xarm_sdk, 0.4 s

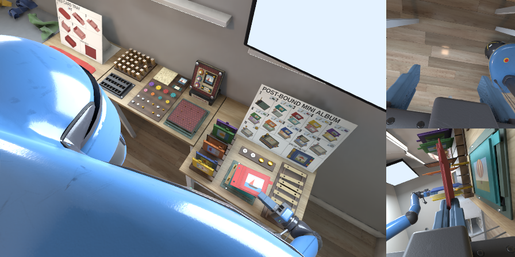R 347 -144 93, 26 96 -10, 0 -10 -100, 5. L 258 698 200, 0 0 -100, 0 -100 0, 94. Base. Camera 85 35 938, 40 25 -88, 54 -84 0
right.set_servo_cartesian([346.7, -144.4, 93.1, -95.5, -1.4, -14.7])
right.set_gripper_position(46)
left.set_servo_cartesian([258.3, 697.7, 200.1, 180.0, 0.0, 0.0])
left.set_gripper_position(850)
base.move(0.0, 0.0, 0.0)

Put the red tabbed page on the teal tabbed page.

right.set_servo_cartesian([347.1, -137.8, 92.7, -95.6, -1.4, -15.7])
right.set_gripper_position(0)
left.set_servo_cartesian([257.8, 697.9, 200.1, 180.0, 0.0, 0.0])
base.move(0.1, 0.0, 0.0)
